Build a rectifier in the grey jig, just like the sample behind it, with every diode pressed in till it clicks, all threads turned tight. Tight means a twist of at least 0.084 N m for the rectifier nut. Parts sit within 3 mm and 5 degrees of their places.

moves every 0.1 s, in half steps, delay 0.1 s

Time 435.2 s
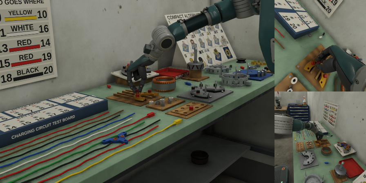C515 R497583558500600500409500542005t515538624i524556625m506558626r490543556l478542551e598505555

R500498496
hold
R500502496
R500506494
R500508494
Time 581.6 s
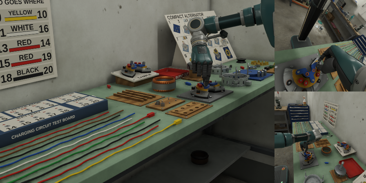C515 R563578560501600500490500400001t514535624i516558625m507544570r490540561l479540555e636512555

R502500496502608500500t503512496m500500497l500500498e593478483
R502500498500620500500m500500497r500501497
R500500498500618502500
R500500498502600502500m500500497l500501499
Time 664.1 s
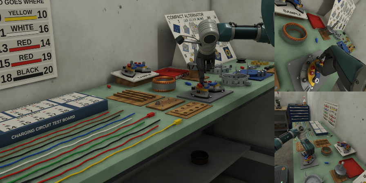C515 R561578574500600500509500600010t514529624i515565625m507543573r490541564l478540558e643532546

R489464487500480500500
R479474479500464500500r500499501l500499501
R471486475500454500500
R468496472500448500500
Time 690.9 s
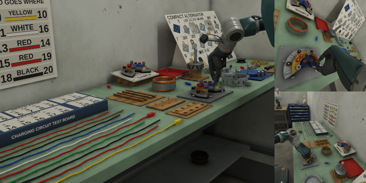C515 R576578574501600500459500591008t515530624i515560626m507545563r490543556l478542551e667510544

R500496496498406500500t501500500i500501500
R500498498498418502500t500501500i499503500m500501503r500499502l500500502
R500498500500430502500m500500505r500498506l501498505
R502498500500438502500t500500501i500502500m500497506r500499505l500499503
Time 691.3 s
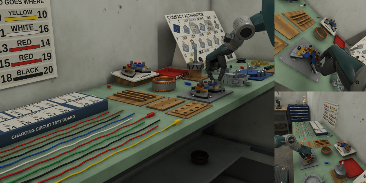C515 R576577574501600500414501551009t515530624i515563625m507545566r490541558l478541553e672501542

R502498498500440502500m499499506l501498505
R500500498500438502500m499501504r500500502l500500503
R498500496500436500500m500501504r500500502l500500502
R498498496498436500500r500500502l500500502
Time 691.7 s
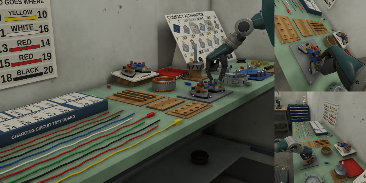C515 R576578574501600501400501509010t515530625i515564625m506544572r490541562l478540557e671502543

R498498496498432502500m500500502r500500502
R500498496500416502500m500500501r500500502
R500498496500396500500r500500502e435552523
R500500496500384500500l501499501
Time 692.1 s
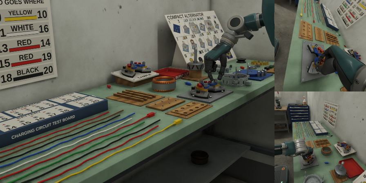C515 R576577574500600500413500450009t515530625i515564625m506544574r490541565l478540559e662511547

R498500496500380500500r500499501
R500502496500392500500
R500500496500408498500t500503500i500499500
R502500498500438498500t500506500i500495500
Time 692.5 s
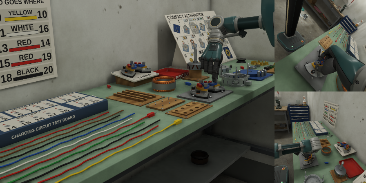C515 R575578574499600500473499404009t515530625i515564625m507544574r490540566l479539560e643520551

R502500498502468498500t500506500
Rt500506500i500495500
Rt500501499
R502500496500500498500t501505498i501495498l500500499
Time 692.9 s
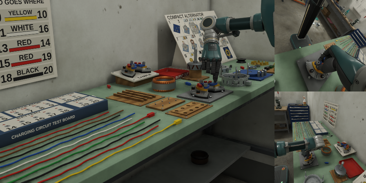C515 R576578574500600500487500401002t515535625i515560626m507544574r490540566l479539560e639520552

Rt502509497i502491497m500500498r500500498l500500498
Rt502513496i502489496m500500497r500500497l501500497
R502500498502520500500m500500497r500500497
R502500496502546500500m500500497r500500497l501501497e538488496
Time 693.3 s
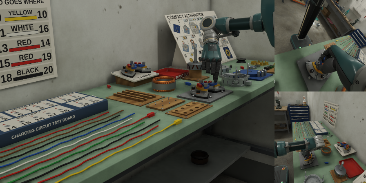C515 R575578574500600500482500402001t515536624i516559625m507544571r490540563l479539557e640520552

R504500496500578500500m500500497r500500497
R502500496500604500500m500500497l501501498
R502500496502618500500m500500497r500501497l500500498
R502500496502622500500
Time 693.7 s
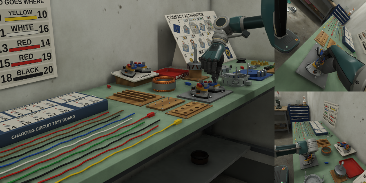C515 R576578574501600500424501435001t513536624i516559625m507544568r490540560l479540554e658514548

R500498496500606502500t504512497m500500497r500501497l500500498
R500498496500586502500
R500500498502576500500t505512497m500500497r500501498l500501498
R500500496502570500500
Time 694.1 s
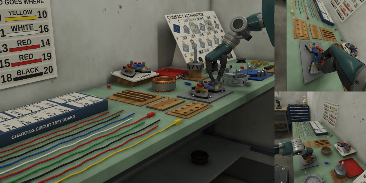C515 R576578574501600500400501498000t514536625i516559625m507544565r490541557l479540552e670504544

R500500496502566502500
R500500496500562502500m500501499r500501499l500501499
R498498494500560500500
R498500494500564500500
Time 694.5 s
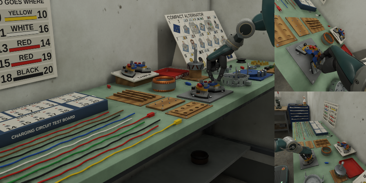C515 R576578574501600500410501543001t514536625i516559625m507545563r490542556l478541551e672501542

R498500496502570500500
R498498496502574500500
R496498496502582500500
R496498498500600500500
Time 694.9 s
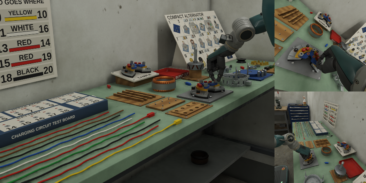C515 R576578574500600500438500578001t514536625i516559625m507545563r490542556l478542551e671504543

R498498498500610500500
R498498498502602500500e429578512
R498498498502580498500t505512496r499501500
R498498498500546498500
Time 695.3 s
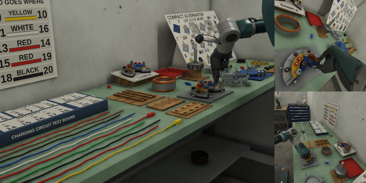C515 R576578574499600500511500599001t514536625i516559625m507545563r490543556l478542551e657522545

R498498498500520498500t504508497i501494498
R498498498500502498500t501502500i500499500r501500500
R498498498500490500500t500499500i500501500r501499500
R498496498500472500500t500499500i500501500
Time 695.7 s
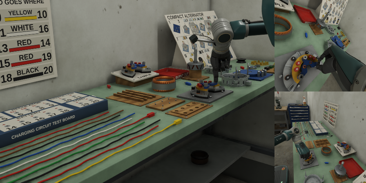C515 R576578574500600500517500599003t514534625i516560625m507545563r490543556l478542551e655523546

R500496496500448500500t500498500i500502500
R502496496498416498500t500498500i500503500
R502498496498396500500t500494500i499504500m500500502r500499502l500499501
R502496496500396502500t501496500m500498506r500497503l500499503
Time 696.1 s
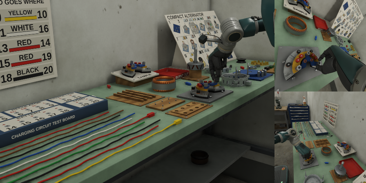C515 R576578574501600500472500596007t514532625i516562625m507545563r491542556l478542551e663516545

R502496496500404502500i499501500m500499504r500499506l501497504
R500498498498414500500m499499507r499499504l501499506
R500498500498428500500t501501500r500500503l500500504
R500498500500436502500m500500505r500500502l500500503
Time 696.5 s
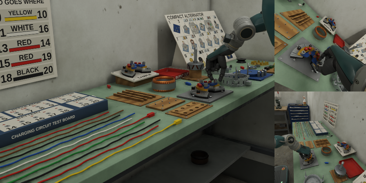C515 R576578574501600500415501553010t515529625i515565625m506543571r490540562l478539557e672501542

R500498498500440502500r500500502
R500498498500440502500m500500502r500500502l501500502
R500498496500438500500r500500502
R500498496500436500500r500500502
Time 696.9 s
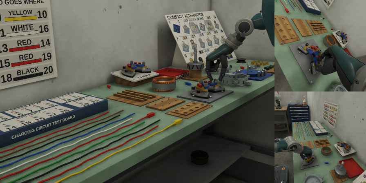C515 R576577574501600500401501517009t515530625i515564625m506543573r490540564l479539559e672501543

R498500494498434502500m500500501l500500501
R498498496498420502500
R500498496500400500500e439552523
R500500496500386500500
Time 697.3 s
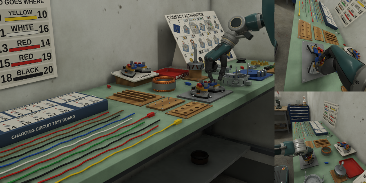C515 R576578574500600500407500464009t515530625i515564625m506543574r490540566l479539560e666508545

R498500496500380500500
R500502496500386500500
R500500498500402498500t500502500
R502500498500432498500t500507499i501495500
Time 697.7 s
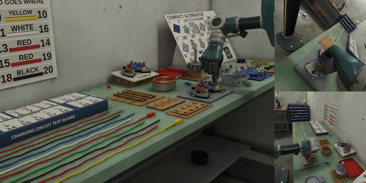C515 R576578574499600500471500404009t515530625i515564625m506543574r490540566l479539560e644520551

R502500498502464498500
R504502496502486498500t500506500i501495500
R502500496t500499500i500495500
Ri500495500
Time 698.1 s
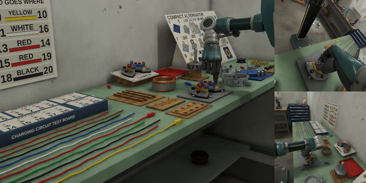C515 R576578574500600500488500401003t515534625i516559626m506543574r490540566l479539560e640521552

Rt500505499i500496499
Rt501511497i501493497m500500498r500501498l500500498
R500500500500516500500t502515496i502490496m500500497r500500497
R500500500500540500500m500500497l501500497
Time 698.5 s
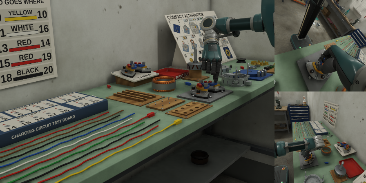C515 R576578574500600500483500401001t515535624i516558626m506543573r490541564l479539558e640521552

R502498498502572500500t501513496i502488496m500500497r500500497e560484491
R502500496502600500500t501512496m500500497r500500497l501501497
R502500496502616500500m500500497
R500498498500620500500m500500497r500500497l500500498
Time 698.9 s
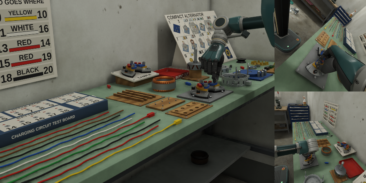C515 R576578574501600501426501433000t514536624i516558626m507544569r491540561l479540555e657515548

R500498498500608502500m500500497l500500498
R500498498502590502500t503512496m500500497r499501497l500500498
R500498498502578500500
R500500498502570500500m500500497l500501498
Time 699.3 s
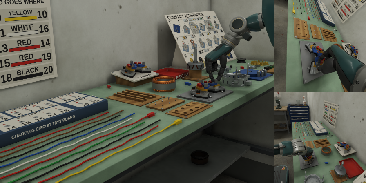C515 R576578574501600500400501496001t514535624i516558626m507544566r490541558l479540553e669505544

R500498496500566500500
R500498496500562500500m500501498r500501499
R500498496500562500500
R500498496502562500500
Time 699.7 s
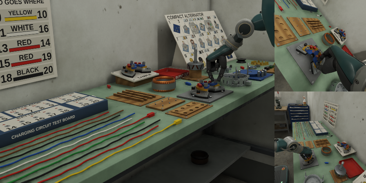C515 R576578574501600500409501541001t514535624i516558626m507545563r490542557l478541551e672501542

R500498496502568500500r500502499l500501499
R500498496502574500500
R498498498502580500500
R498498500500596500500
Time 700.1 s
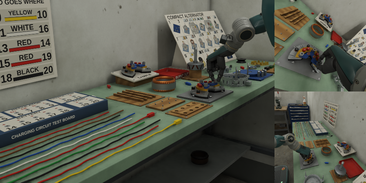C515 R576578574501600500441500581001t514535624i516558626m507545563r490543556l478542551e670507543

R498498500502610500500
R498496498502604500500e431580512
R498496498502586498500
R500496498500554498500
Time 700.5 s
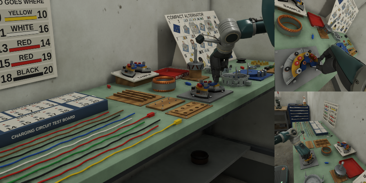C515 R576578574499600500509500600001t513535624i516558625m507545563r490543556l478542551e657522545

R500498498500524498500t503510497i501492497
Rt501503499i500497499
R500498498500494498500t500499500i500501500
R500496498500476500500t500499500i500501500
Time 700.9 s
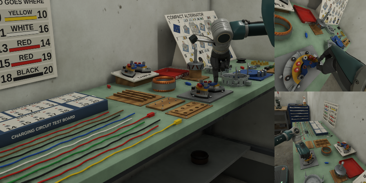C515 R576578574500600500518500598003t513534624i516559626m507545563r490543556l478542551e655525545

R500496496500454500500t501499500i500502500
R502496496498422500500t501498500i500502500
R502498498498398500500t501496500i500504500m500500502r500499501l500499501
R502498496500394500500i499504500m500499505r500499502
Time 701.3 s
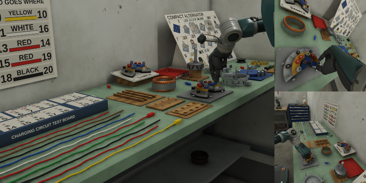C515 R576578574501600500466500594007t514531625i516561626m507545564r490543556l478542551e666513544

R500498496500402502500t501498500m500499504r500498506l501498505
R500498496498412502500t501500500m500499507r500499504l501499504
R500498498498426502500r500499506l501499506
R500496500500436502500m499500505r500499505
